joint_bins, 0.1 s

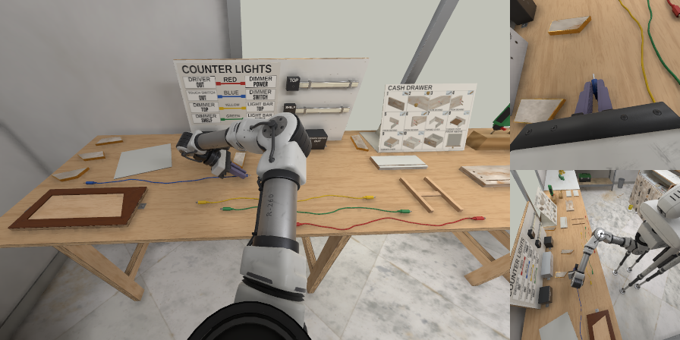R joints 20 112 -117 88 -91 108 148, 783 5 34, 1 -76 -65, -100 -1 -1, 10. Torso joints 531. Base. Head -4 41. Camera 254 -6 511, 75 -5 -66, -7 -100 0

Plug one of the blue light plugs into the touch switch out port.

139 137 133 143 125 122 120 0 128 128 128 128 128 128
